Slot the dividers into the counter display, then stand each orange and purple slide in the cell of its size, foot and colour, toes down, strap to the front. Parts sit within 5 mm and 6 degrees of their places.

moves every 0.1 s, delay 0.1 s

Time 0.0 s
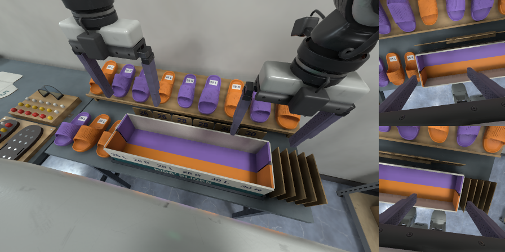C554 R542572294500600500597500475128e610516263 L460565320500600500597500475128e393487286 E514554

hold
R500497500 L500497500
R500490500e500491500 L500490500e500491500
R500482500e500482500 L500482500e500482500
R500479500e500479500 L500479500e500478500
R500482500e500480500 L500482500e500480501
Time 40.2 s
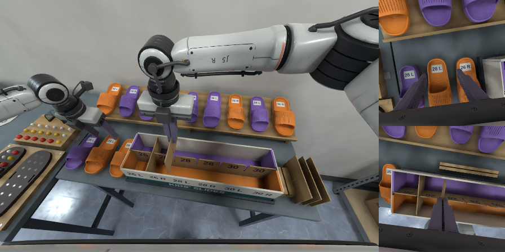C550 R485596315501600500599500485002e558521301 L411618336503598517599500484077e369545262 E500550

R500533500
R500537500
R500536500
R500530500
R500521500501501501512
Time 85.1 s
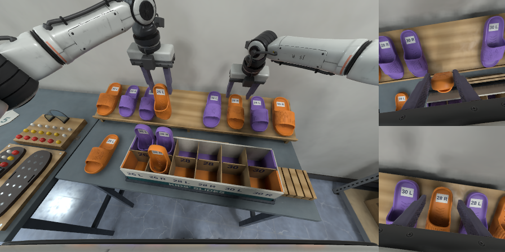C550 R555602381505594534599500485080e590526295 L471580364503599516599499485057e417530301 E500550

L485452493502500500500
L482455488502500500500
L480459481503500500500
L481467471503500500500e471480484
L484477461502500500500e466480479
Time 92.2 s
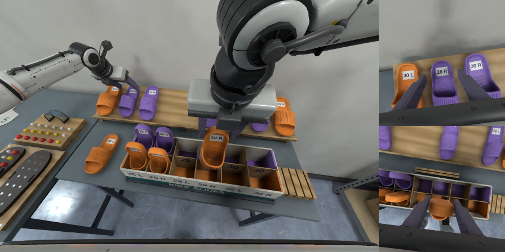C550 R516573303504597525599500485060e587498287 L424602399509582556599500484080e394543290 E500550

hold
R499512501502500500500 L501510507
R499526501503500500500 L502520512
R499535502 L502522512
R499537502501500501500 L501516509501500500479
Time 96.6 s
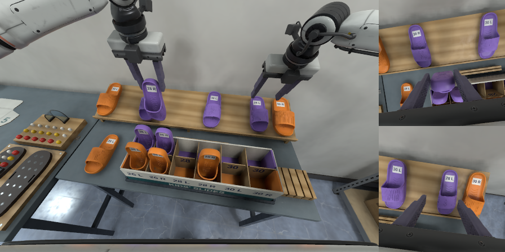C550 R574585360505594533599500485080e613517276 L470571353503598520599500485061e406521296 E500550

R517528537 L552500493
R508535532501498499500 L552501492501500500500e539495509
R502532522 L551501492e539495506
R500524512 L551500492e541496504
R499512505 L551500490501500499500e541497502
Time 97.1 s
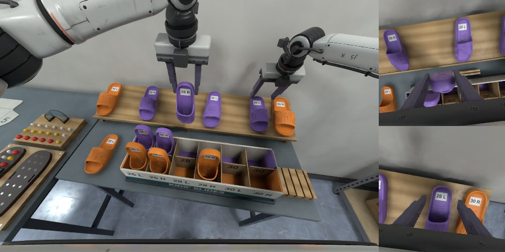C550 R581600376505594533599499488080e606525285 L498571349503598521599500485061e428519301 E500550

R498504502 L549500486e538497499
L540500475502501500500
L529500464502501500500
L513500457502500499500
L500501456502500499500
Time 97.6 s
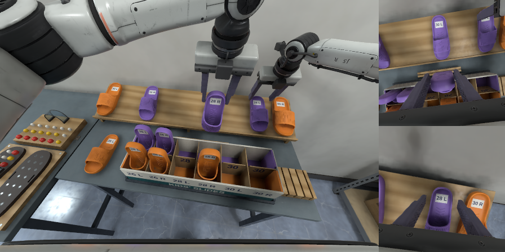C550 R581602377505594534599499488080e605527286 L520571335503597524599501484061e445517301 E500550

L495504467
R500500500 L496506480
L498505491
hold
L499500500
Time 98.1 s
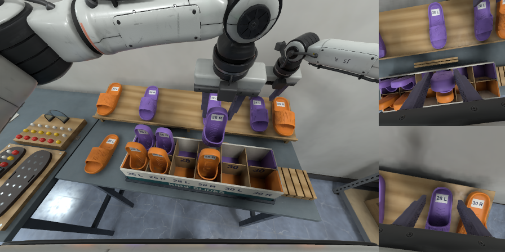C550 R581602377505594534599499488080e605527286 L519573322504597525599500484061e441518302 E500550

hold
R500502500 L499501500
R501511503 L499510501498500500500e500503501
R501520506 L499521502497500501500e501509502
R501522506 L499532503497500501500e502516503
R500517505500500500478 L499538502499500501500e500519503
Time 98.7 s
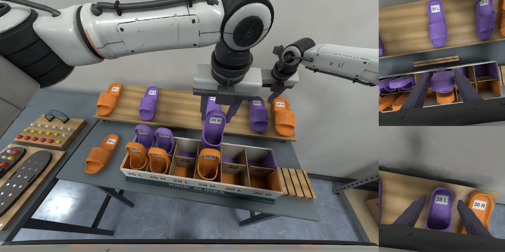C550 R581607379505594534599499488080e604529287 L518578322503597523599500485061e441520302 E500550

R500510504 L499537501e500516502
R500503504501500500479 L500534500e501517502
L500527500e499513501
Re499498502 L500520500500500500500e499509500
L499511500e500506500
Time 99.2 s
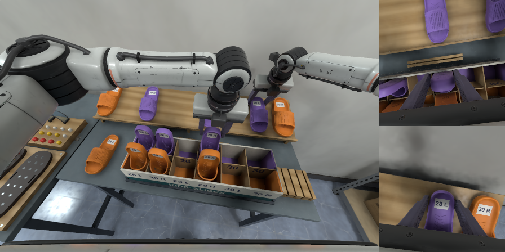C550 R581612381505594534599499488064e602532288 L518597323502598522599501485061e441529303 E500550

Le501501500
hold
hold
hold
hold
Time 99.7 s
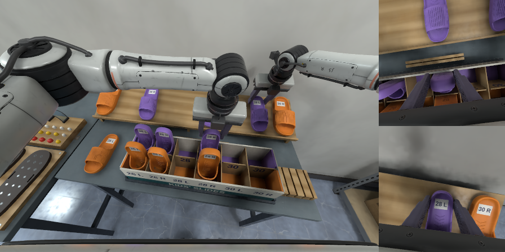C550 R581611381505594534599499488060e602530288 L518599323502598522599501485061e442529303 E500550

hold
hold
hold
R500488494498500500500 L500500500500500500503
R499475487496500501500 L500500500500500500505
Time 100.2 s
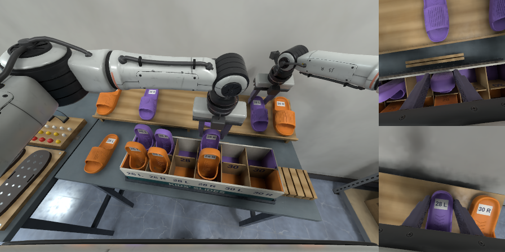C550 R581611381505594534599499488060e602530288 L518599323502598522599501485061e442529303 E500550

R497467479495501502500
R497467472494501501500 L500500500500500500508
R496470467493501501500
R495475463493501501500
R495483460493501501500e515485483
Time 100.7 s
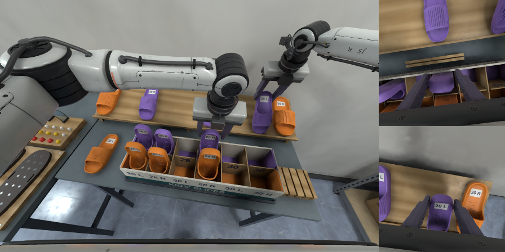C550 R580595368503597526599500487060e608522283 L518599323502598522599501485069e441529303 E500550

R496490460493501501500e515490483 L500497500
R497497466494501501500e512496487 L500483499
R498501474495501500500 L499466499500500499500
R499493485 L495456499
R499481492 L487456500
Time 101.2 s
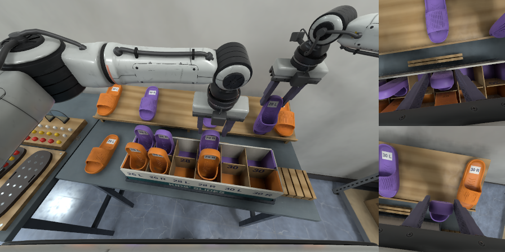C550 R578588351503598517599500485060e615518275 L517592323503598522599501485069e441526303 E500550

R498464492 L471471503
R496456486501500500500 L455488506499500500500
R484467479 L447497508
R472485475501500500500 L447499509499500500500
R459496485501500500500e489489507 L448500509
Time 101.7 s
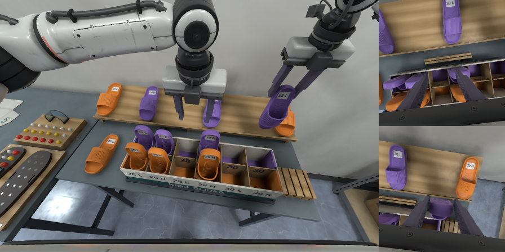C550 R574572343503598517599500485060e616512271 L499579325504598521599500484069e423522301 E500550

R450500498501500500500 L448500508e455502484
R445501505 L448500508499500501500e458502482
R445501507500500500500 L448500508e461503480
R446501508501500500500 L448501508e461506477
R446501508 L448501508499499500500e465506476
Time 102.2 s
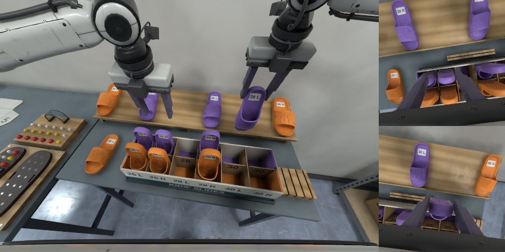C550 R548571341504598519599499485060e604506281 L470579330504598520599500484069e398524292 E500550

R446501508501500501500 L448503508e467505474
R446501508502500501500 L448504508499500501512
R446501506 L448504508
R446500502502500500500 L448504508
R450500491 L448505508
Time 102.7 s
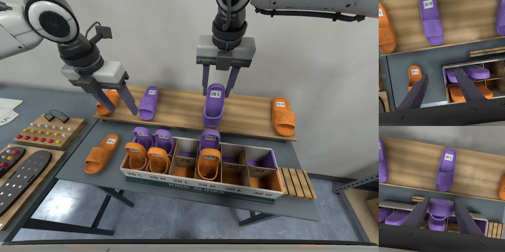C550 R517571345503598521599500484060e580504293 L441580335503598519599500484069e380527278 E500550

R457500477502499500500 L449505508499500500500
R472500463503499500500 L450509507
R486500457 L454516506e488505481
R494503465 L466530504500500501500e491506485
R498506478500500500500 L480543503500501501500
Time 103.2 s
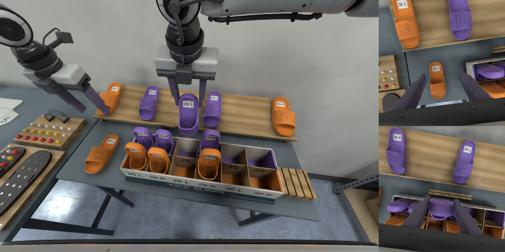C550 R498572331504597525599500485060e567500294 L414585339504598517599499484081e370531265 E500550

R500505490500500500500 L491551501
R500502497 L497552499500501501500
L500550498
L500547499501501500500
L500538499
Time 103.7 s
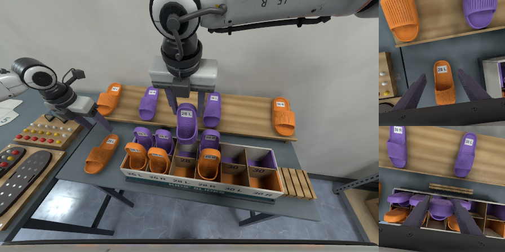C550 R497573325504597525599500485060e568500294 L408612339503599517598500482081e369539263 E500550

L500526499
L501513500
L501504500
hold
hold
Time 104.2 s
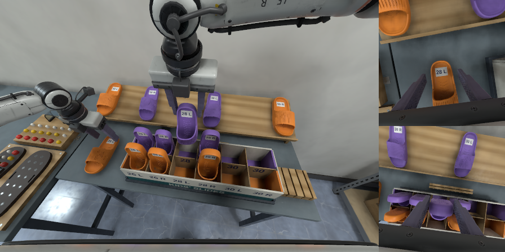C550 R497573325504597525599500485060e568500294 L408625339503598517598500482081e369543263 E500550

R500514500501501500500e500502501 L500511502500501500500e502500504
R500529501502501501500e499506503 L500522505
R501533502502501500500e496510505 L500523505
R501530501500500498500 L500518502500500500478
R501523500499500498500 L501510502
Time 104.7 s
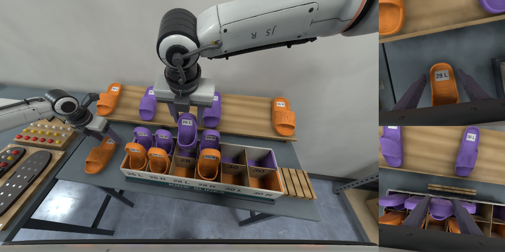C550 R497585326505596527599500483060e567502295 L408633340503598517598500481081e371544265 E500550

R501516501500500498500 L500504503500500500479
R502511500
R501508500
R501511500
R500516500500500501500
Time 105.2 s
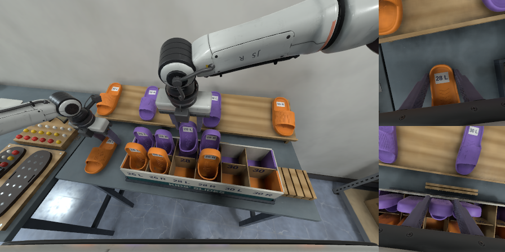C550 R498593326507596527599497484060e565506297 L408634341503598517598500481063e372545267 E500550

R500517500
R500515500500500501500 L500500500
R499510500500500501500
hold
hold
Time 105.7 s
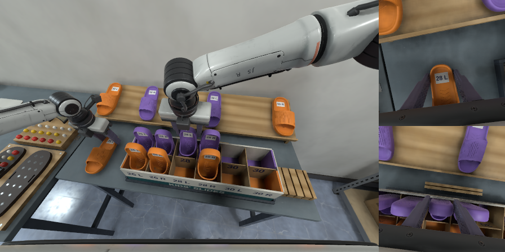C550 R498600326506596527599499484060e564510299 L408634341503598517598500481060e372545267 E500550

hold
hold
hold
hold
R500500500500500500503 L500486497499499500500
R500500500500500500506 L499472494498499500500
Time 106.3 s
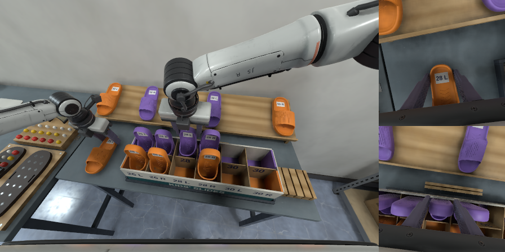C550 R498600326506596527599499484060e564510299 L408634341503598517598500481060e372545267 E500550

L498463489497499501500
R500500500500500500509 L497461482497499501500
L495462476497499501500
R500500500 L494466471496499500500
L494471466496499500500
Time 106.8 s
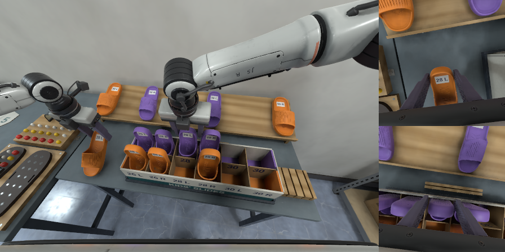C550 R498600326506596527599499484069e564510298 L407616333502599513598501483061e367539260 E500550

R500497500 L493476462496500500500
R500483499 L492482461496500501500
R501467499501499501500 L493488463497499500500
R508460501 L495494470497499500500
R518463504501500500500 L496495477
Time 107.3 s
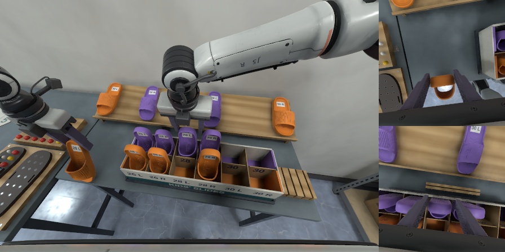C550 R498593326505596527599500484069e566507297 L403603313501600508599500484060e362535245 E500550

R532480512502500500500 L498489487
R543497517504500500515 L499478495
R548505520504500499500e539501488 L504462499500500500500
R549507520504500499500 L507450500502500500500
R548506519505501499500 L508445500502500500500
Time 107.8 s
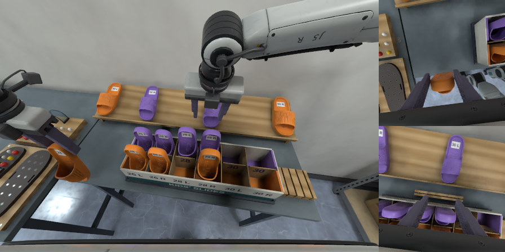C550 R516584332505595532599500485069e584503291 L402592307501600506599500484060e361534240 E500550

R548506518505501499500 L508445500502500500500e504488513
R549506519504500499500 L509445501502500499500e504486515
R549506519504500499500 L511446501502500499500e506485519
R549506519504501499500 L518449500502500500500
R548506520505501499500 L527454500503500500500
